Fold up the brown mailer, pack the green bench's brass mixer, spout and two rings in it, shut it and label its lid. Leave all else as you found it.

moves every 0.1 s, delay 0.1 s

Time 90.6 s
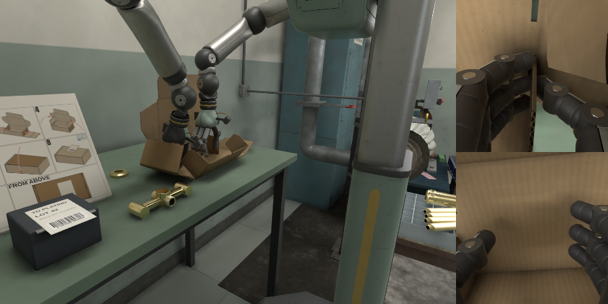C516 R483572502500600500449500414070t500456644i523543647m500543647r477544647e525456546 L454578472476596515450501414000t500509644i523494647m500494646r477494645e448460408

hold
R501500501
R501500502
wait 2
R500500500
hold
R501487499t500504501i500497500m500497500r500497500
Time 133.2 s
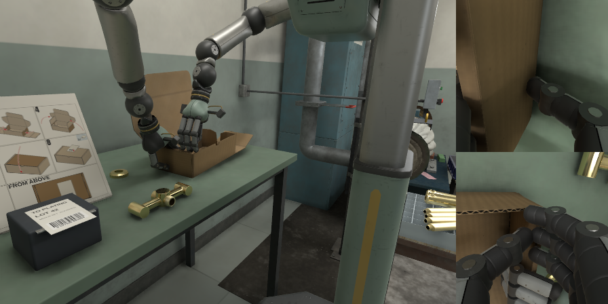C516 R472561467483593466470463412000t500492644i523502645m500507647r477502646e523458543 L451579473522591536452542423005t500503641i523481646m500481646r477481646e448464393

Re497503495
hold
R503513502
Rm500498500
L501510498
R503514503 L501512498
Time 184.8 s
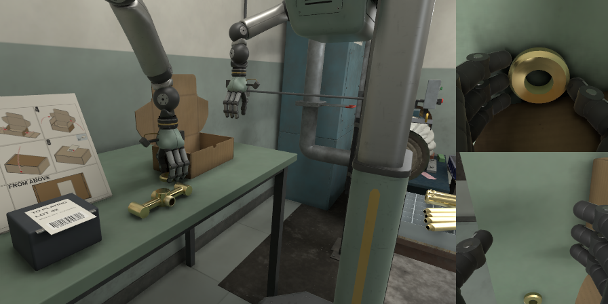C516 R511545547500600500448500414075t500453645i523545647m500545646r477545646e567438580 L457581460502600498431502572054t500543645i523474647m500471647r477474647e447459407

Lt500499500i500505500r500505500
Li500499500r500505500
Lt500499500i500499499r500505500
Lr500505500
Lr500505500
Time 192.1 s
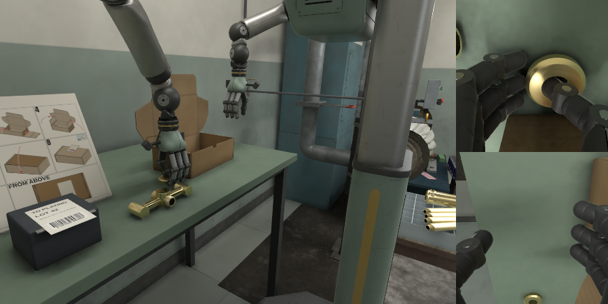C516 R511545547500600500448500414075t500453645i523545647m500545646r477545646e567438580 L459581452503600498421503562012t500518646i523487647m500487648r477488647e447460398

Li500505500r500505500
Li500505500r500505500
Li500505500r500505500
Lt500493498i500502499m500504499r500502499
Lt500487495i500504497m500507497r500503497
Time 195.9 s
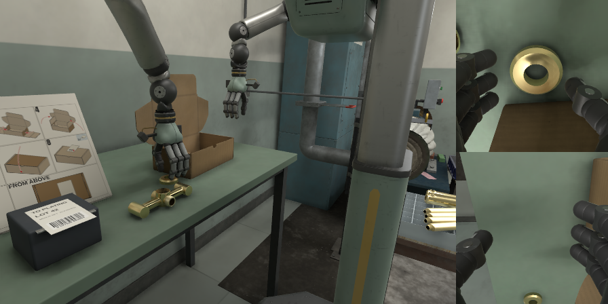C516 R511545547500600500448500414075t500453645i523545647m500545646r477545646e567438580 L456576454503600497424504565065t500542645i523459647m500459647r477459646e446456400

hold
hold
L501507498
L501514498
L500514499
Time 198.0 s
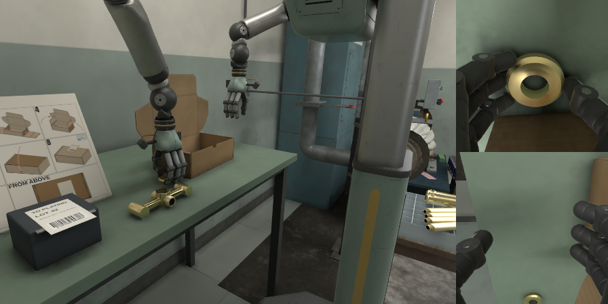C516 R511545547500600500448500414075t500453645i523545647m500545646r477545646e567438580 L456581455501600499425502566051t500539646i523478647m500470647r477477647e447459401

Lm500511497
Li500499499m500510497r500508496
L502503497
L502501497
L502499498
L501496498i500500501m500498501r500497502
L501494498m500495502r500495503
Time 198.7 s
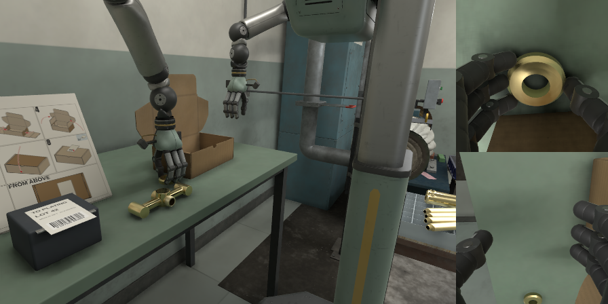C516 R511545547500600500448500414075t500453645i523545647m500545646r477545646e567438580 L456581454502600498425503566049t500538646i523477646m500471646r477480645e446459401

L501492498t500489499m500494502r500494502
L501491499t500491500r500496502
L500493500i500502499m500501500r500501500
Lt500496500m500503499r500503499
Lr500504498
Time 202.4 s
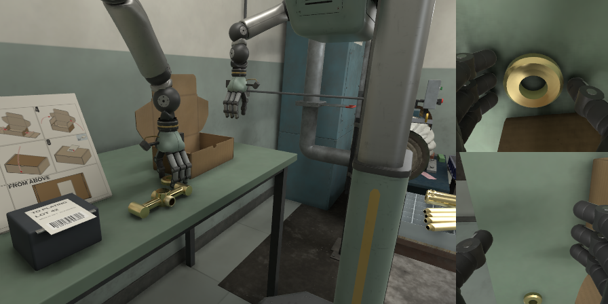C516 R511545546500600500448500414075t500453645i523545647m500545646r477545646e567438580 L458581453500600500425500566064t500542645i523461646m500460647r477461647e447460398

Lt500495500i500505500m500505500r500505500
Lt500495500i500505500m500505500r500505500
Lt500495500i500505500m500505500r500505500
Lt500495500i500505500m500505500r500505500
Lt500495500i500505500m500505500r500505500
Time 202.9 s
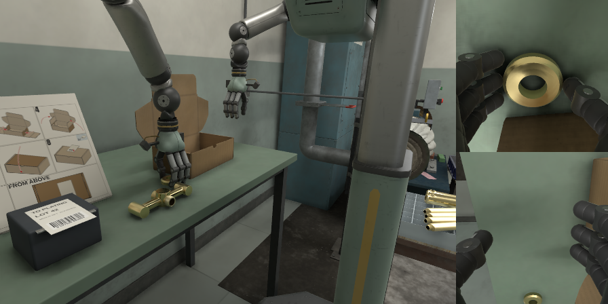C516 R511545547500600500448500414075t500453645i523545647m500545646r477545646e567438580 L458581453500600500425500566055t500539645i523468647m500466647r477467647e447460398

Lt500495500i500505500m500501500r500505500
Lt500499500i500505500r500505500
Li500505500r500505500
Li500505500r500505500
Li500505500r500505500
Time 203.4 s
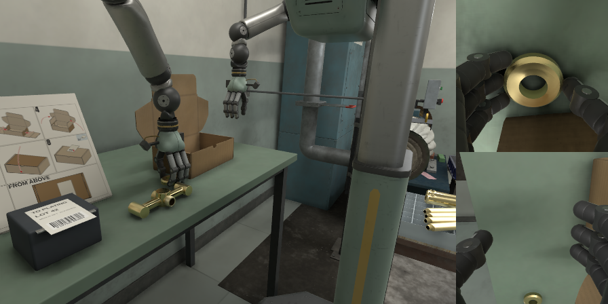C516 R511545547500600500448500414075t500453645i523545647m500545646r477545646e567438580 L458581453500600500425500566055t500538645i523475647m500466647r477472647e447460398

Li500505500r500505500
Li500501500r500505500
Lt500499500r500502500
Lt500496500i500502500m500502500
Lt500492499i500503499m500504499r500503499
Lt500490498i500505498m500505499r500504498
Li500505499
Lr500505499
Lt500491499
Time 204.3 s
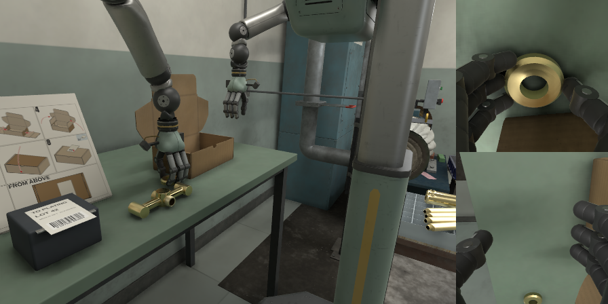C516 R511545547500600500448500414075t500453645i523545647m500545646r477545646e567438580 L458581453500600500425500566052t500537645i523478646m500467646r477475646e447460398

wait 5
L501503498
L501506498499500499500
L501508498
L501510498
L501510498499500498500
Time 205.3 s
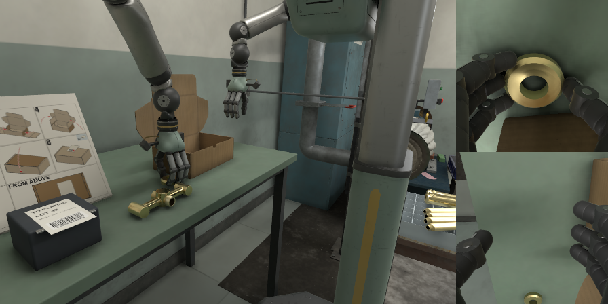C516 R511545546500600500448500414075t500453645i523545647m500545646r477545646e566438580 L458582453500600500425500566052t500537644i523478646m500467646r477475646e447460399

hold
hold
hold
L502506497499500499500
L502503497
L502500498500500500500
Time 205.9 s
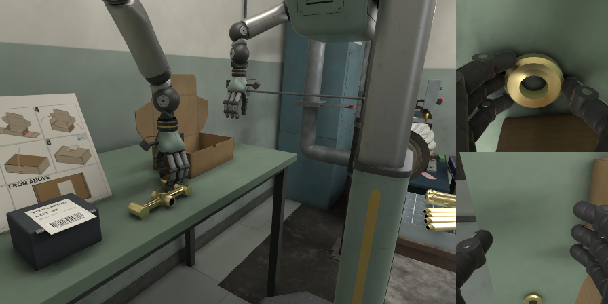C516 R511545547500600500448500414075t500453645i523545647m500545646r477545646e566439580 L457581453500600500425501566052t500537644i523477646m500467646r477475646e447460399

L502497498
L502493498e498493501
L501491499
L501493499
hold
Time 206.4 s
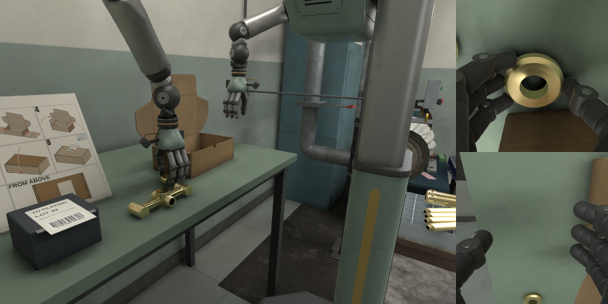C516 R511545546500600500448500414075t500453645i523545647m500545646r477545646e567438580 L458579453500600500425500566052t500537645i523477647m500467646r477475646e446458398

hold
hold
L499482498
L499465497
L499458497500499500500
L501460499499496500500
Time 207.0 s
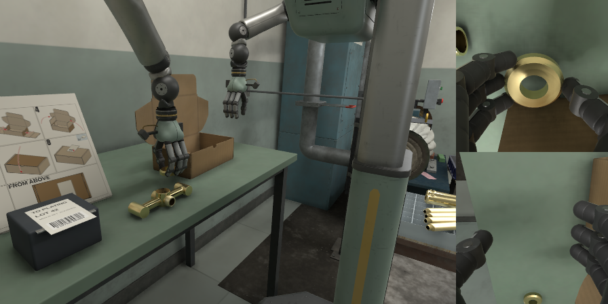C516 R510545547500600500448500414075t500453645i523545647m500545646r477545646e567438580 L457569452500600500425500566052t500537645i523477647m500467646r477475646e445451394

L506465510500485500500
L513473521500474500500
L518481528499465501500e501500529
L519489531499458501500e502503532
L519496531500453500500
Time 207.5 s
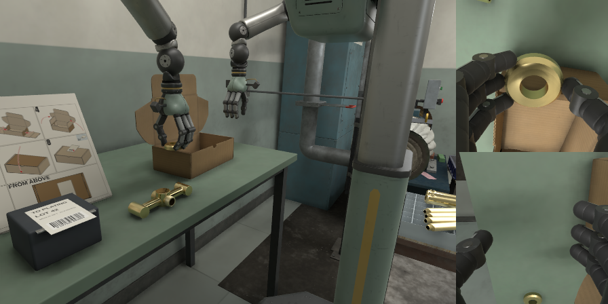C516 R510545546500600500448500414075t500453645i523545647m500545646r477545646e567438580 L463554462500600500404500527052t500537645i523477647m500467646r477475646e444448402

L520501530500450500500
L519503529500449500500
L519503529500450500500e509509533
L518505527500452501500e510505534
L515508524500458501500e511509529
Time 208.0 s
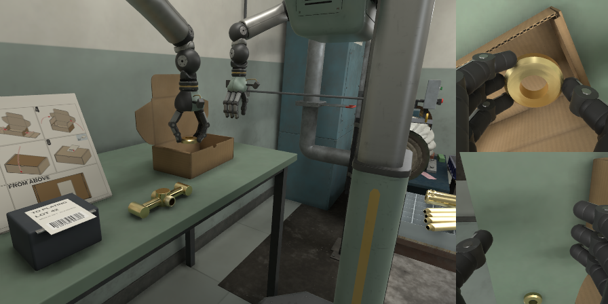C516 R511545546500600500448500414075t500453645i523545647m500545646r477545646e567438580 L472555479500600500421500439052t500537645i523477647m500467646r477475646e448454419

L511518516500471500500
L506528507500486500500
L502535500500495500500
L500536499501499500500
L500532498
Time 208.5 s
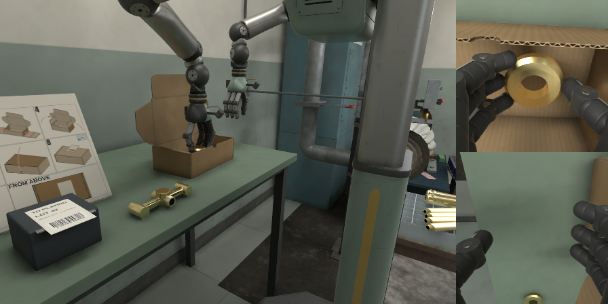C516 R511545547500600500448500414075t500453645i523545647m500545646r477545646e567438580 L476569485500600499448499414052t500537645i523477647m500467646r477475646e453465425

L501525499
L501519499
L500513499
L500507498
hold
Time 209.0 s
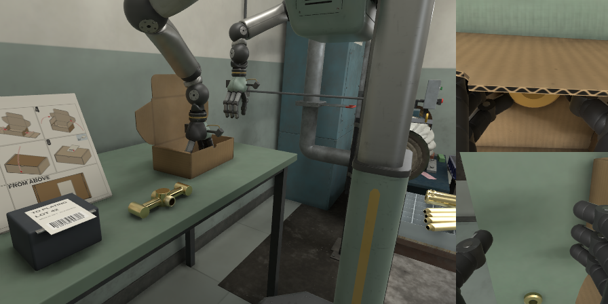C516 R511545547500600500448500414075t500453645i523545647m500545646r477545646e567438580 L476581486500600500448500415052t500537645i523478646m500467646r477476646e456470426

hold
L500500498t500495500i500502500m500502500r500502500
Lt500499500i500501500m500501500r500501500
L500499498t500501500i500499500m500499500r500499500
hold
L500498498t500501500i500498500m500498500r500498500
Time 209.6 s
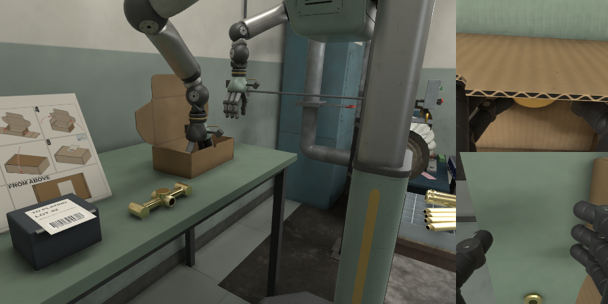C516 R511545547500600500448500414075t500453645i523545647m500545646r477545646e567438580 L476581485500600500448500415055t500539645i523477647m500466646r477475646e456470426

L500498498t500501500i500498500m500498500r500498500
L500498498t500505500i500494500m500495500r500494500
L500496498t500508500i500488500m500492500r500488500
L500486498t500506500i500486500m500494500r500487500
L500474499t500503500i500488500m500497500
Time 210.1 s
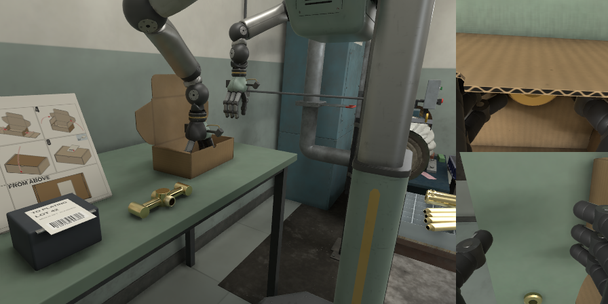C516 R511545547500600500448500414075t500453645i523545647m500545646r477545646e567438580 L475578485500600500448500415067t500545645i523466647m500460646r477464646e455469425

L500462499t500499500
L500453499t500498500
L500450498t500497500e489468499
L500453498e491459506
L500469499e495469506
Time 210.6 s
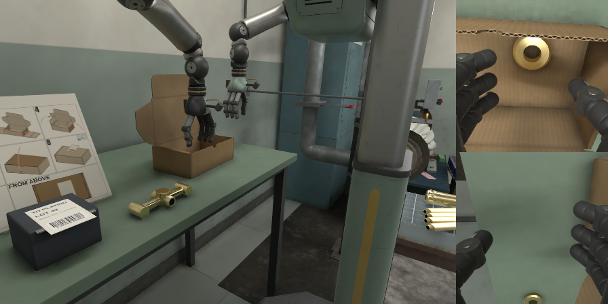C516 R511545547500600500448500414075t500453645i523545647m500545646r477545646e567438580 L475554485500600501448500415067t500543645i523460647m500459646r477460646e449453423

L501490499
hold
hold
hold
hold
B499502497
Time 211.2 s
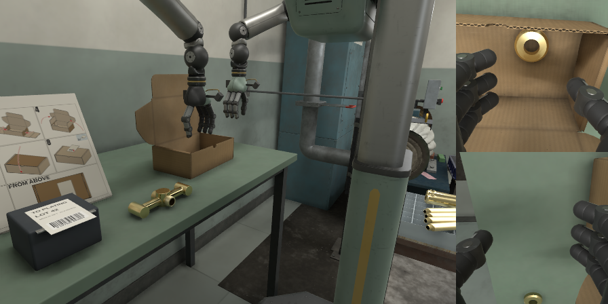C516 R511545547500600500448500414075t500453645i523545647m500545646r477545646e567438580 L475551485500600500448500415066t500543645i523459647m500459646r477460646e449450424

B497507490
B495516479
B493525468
B491532458
B489539449
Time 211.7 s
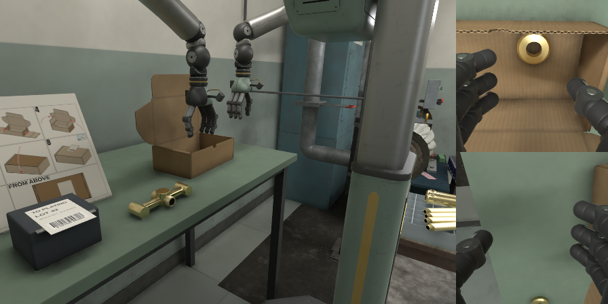C516 R518545542500600500440500420075t500453645i523545647m500545646r477545646e577438570 L477551484500600500440500420066t500543645i523459647m500459646r477460646e445450426

B487545441
B486550434
B485554428
B485556426
B485559423
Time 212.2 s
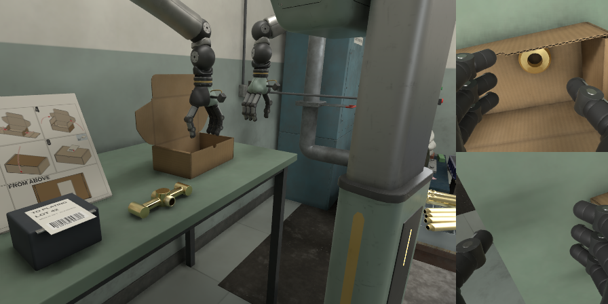C516 R535545529500600500424500435075t500453645i523545647m500545646r477545646e600438538 L482551481500600500424500435066t500543645i523459647m500459646r477460646e436450433

B485559422
B485558423
B485556426
B486553430
B487549435
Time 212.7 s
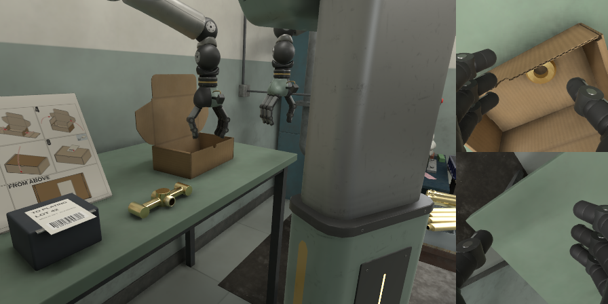C516 R550545506500600500409500460075t500453645i523545647m500545646r477545646e616438498 L486551476500600500408500460066t500543645i523459647m500459646r477460646e428450443

B488543443
B489536451
B491529461
B494521472
B496514482
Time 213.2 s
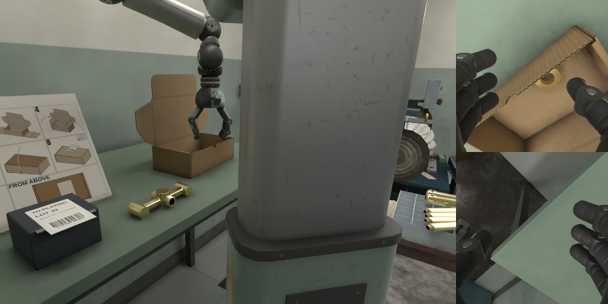C516 R556545490500600500403500478075t500453645i523545647m500545646r477545646e619438472 L487551473500600500402500478066t500543645i523459647m500459646r477460646e425450450

B498506492
hold
hold
hold
hold
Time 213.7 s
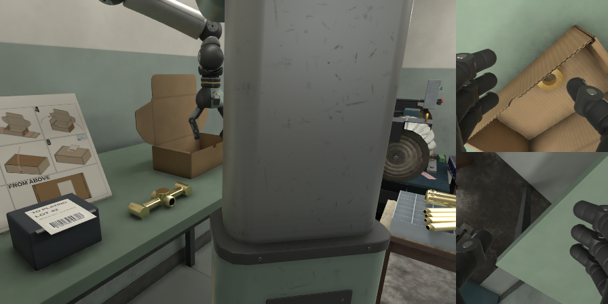C516 R557545489500600500402500480075t500453645i523545647m500545646r477545646e620438470 L488552473500600500402500480066t500543645i523459647m500459646r477460646e425450451

hold
hold
hold
hold
L483501487500488500500t500498500i500502500m500502500r500502500
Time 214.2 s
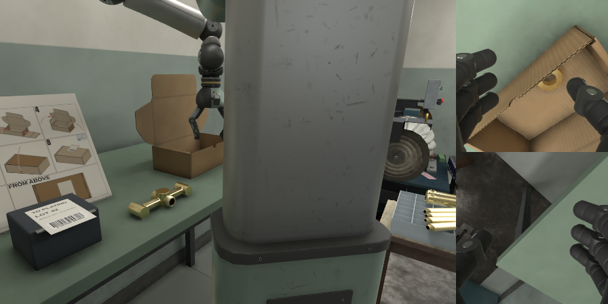C516 R557545488500600500402500480075t500453645i523545647m500545646r477545646e620438470 L488551472500600500402500480066t500543645i523459647m500459646r477460646e425450450

L466502474500475500500t500495500i500505500m500505500r500505500
L459502468500470500500
L459502469500470500500t500495500i500505500m500505500r500505500
L460503470500471500500t500495500i500505500m500505500r500505500
L461503471500470501500t500495500e462501469
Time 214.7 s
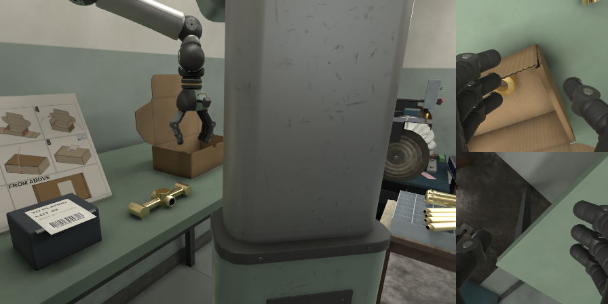C516 R557545488500600500402500480075t500453645i523545647m500545646r477545646e620438470 L470553458500600500421500438056t500538645i523465647m500464646r477465646e404454436

L462503471500471501500t500494499i500503500m500503500e466498468
L462503472500472500500t500499500m500501500r500501500e467498464
L461505475500474500500t500497500i500502500m500501500r500502500
L462508481499478500500t500500501i500501500r500501500
L463512492499486500500t500499500r500500501
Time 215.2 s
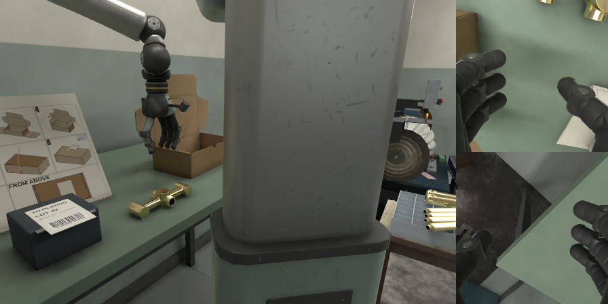C516 R557545488500600500402500480075t500453645i523545647m500545646r477545646e620438470 L449555443500600500463500407048t500533645i523468647m500467646r477468646e387453415

L465516503500493500500t500501500i500499500r500499500
L479511504
hold
hold
hold
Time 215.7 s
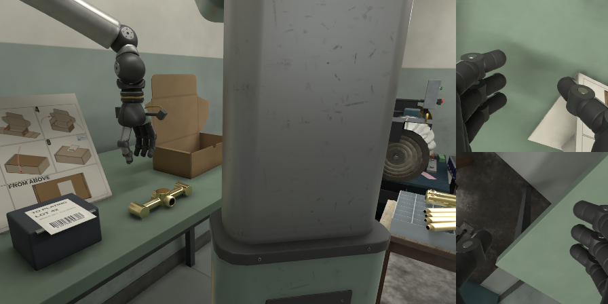C516 R557545488500600500402500480075t500453645i523545647m500545646r477545646e620438470 L437561443500600500473500404048t500534645i523468647m500468646r477468646e383453408

hold
hold
hold
L501499500
hold
hold
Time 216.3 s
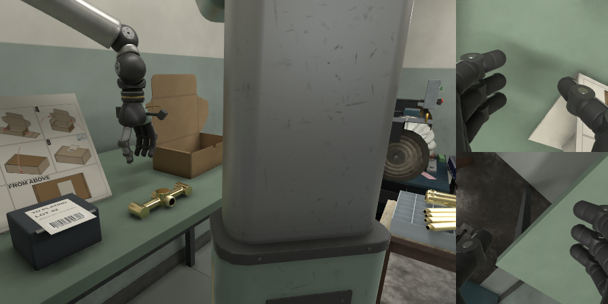C516 R557545488500600500402500480075t500453645i523545647m500545646r477545646e620438470 L438560443500600500473500404049t500534645i523468647m500468646r477468646e383453408

hold
L485510507500501500500
L469520516500503500500
L463521519500505500500e499501497
L462517522501509500500e500499500
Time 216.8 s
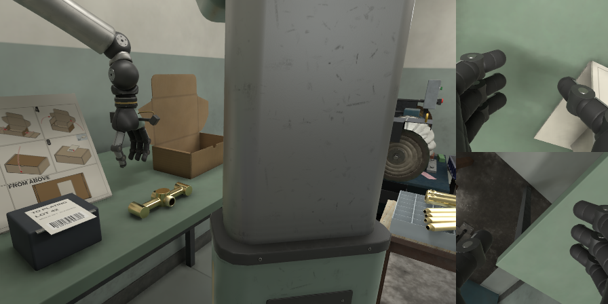C516 R557545488500600500402500480075t500453645i523545647m500545646r477545646e620438470 L427567449500600499468499405049t500534645i523468647m500468646r477468646e383454406

L463509525501514500500e500496502
L463502526500517500500e502495506
L464498529500520500500e504493511
L463496530501522500500e505496512
L463496529501524500500e506496513
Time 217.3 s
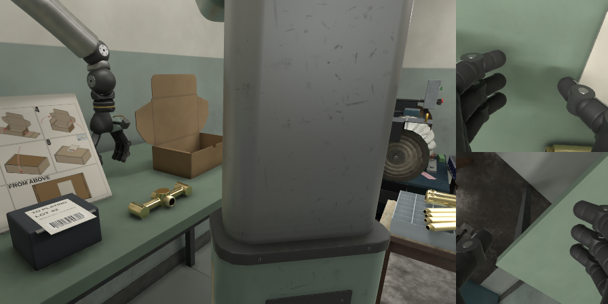C516 R557545488500600500402500480075t500453645i523545647m500545646r477545646e620438470 L405569463500600500439500421049t500534645i523468647m500468646r477468646e384451409

L462496527500526500500
L460496522500529500500
L459496516501534500500
L456496509501539500500
L456496503501540500500
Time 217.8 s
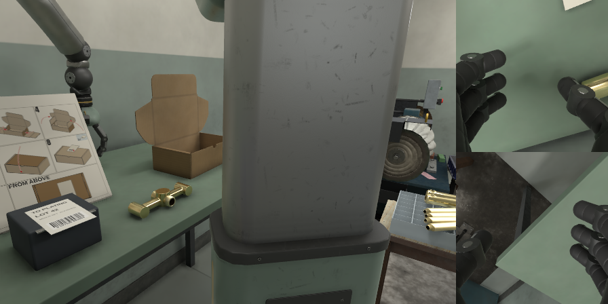C516 R557545488500600500402500480075t500453645i523545647m500545646r477545646e620438470 L382568474501600500405501469049t500534645i523468647m500468646r477468646e386448415

L457497493501539500500
L460498483501536500500
L463500473500533501500e491503485
L465500469501531501500e489502478
L465500465501529500500e489501477
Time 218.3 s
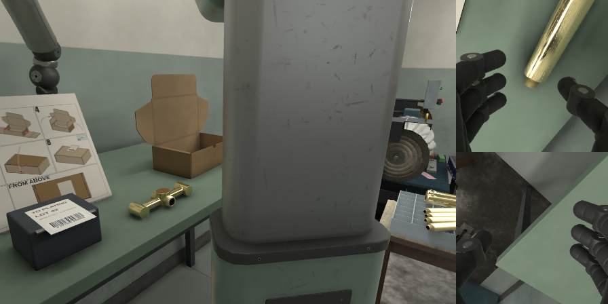C516 R557545488500600500402500480075t500453645i523545647m500545646r477545646e620438470 L360568463500600500406500534049t500534645i523468647m500468646r477468646e382447409

L468499468500527500500e492502483
L481499479500517500500e496500491
L495499493500506500500e500501499
hold
hold
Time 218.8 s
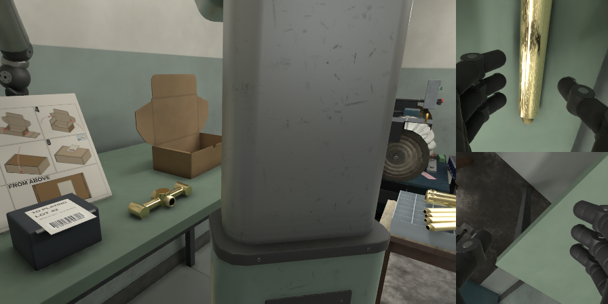C516 R557545488500600500402500480075t500453645i523545647m500545646r477545646e620438470 L351568454500600500418500557049t500534645i523468647m500468646r477468646e380447403

hold
hold
L501498498
hold
hold
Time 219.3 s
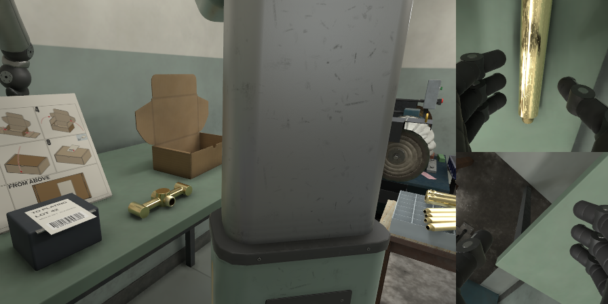C516 R557545488500600500402500480075t500453645i523545647m500545646r477545646e620438470 L351568454500600500418500557049t500534645i523468647m500468646r477468646e380447403

hold
L502514501500499500500
L503528502500498500500
L503527502
L502518501500499500500
L501513499
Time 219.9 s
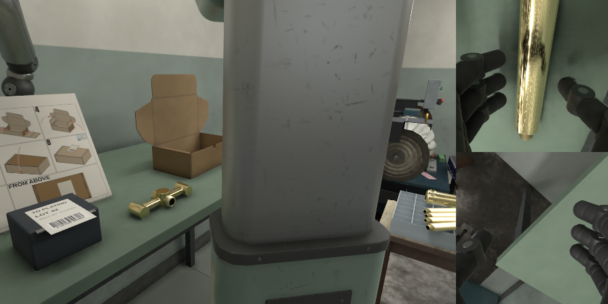C516 R557545488500600500402500480075t500453645i523545647m500545646r477545646e620438470 L352578455500600499417501555049t500534645i523468647m500468646r477468646e384455408

L501512499
L501507499
Lt500501500
hold
hold
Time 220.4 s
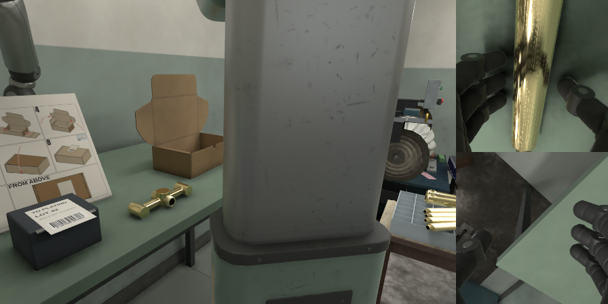C516 R557545488500600500402500480075t500453645i523545647m500545646r477545646e619438470 L352581455500600500416500555048t500533645i523468646m500468646r477468646e385458409

L502501499t500499500i500501500m500501500r500501500
L502500499t500496500i500505500m500505500r500505500
hold
Li500505500m500505500
Lt500496500i500505500m500504500r500504500
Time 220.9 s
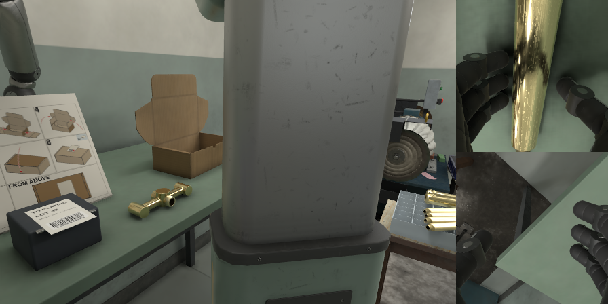C516 R557545488500600500402500480075t500453645i523545647m500545646r477545646e619438470 L352581455500600500416500555042t500532644i523472646m500472646r477472646e385458409

Li500505500m500504500r500504500
L502500498t500496500i500505500m500504500r500504500
Lt500496500i500505500m500504500r500504500
Li500505500m500504500r500504500
Lt500496500i500505500m500504500r500504500
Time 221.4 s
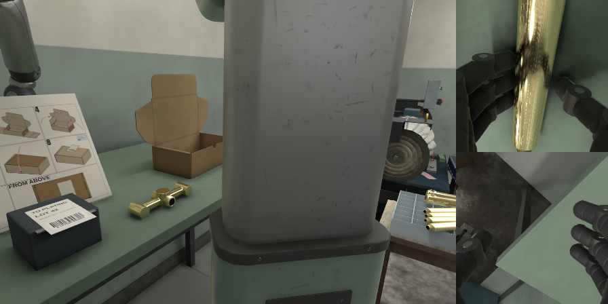C516 R557545488500600500402500480075t500453645i523545647m500545646r477545646e620438470 L352581455500600500416500555034t500529644i523478647m500478646r477477646e385458409

Lt500496500i500505500m500504500r500504500
Li500505500m500505500r500505500
Lt500496500i500505500m500505500r500505500
L501499498t500499500i500501500m500500499r500500499
L501495498t500489497i500505498m500504498r500504498
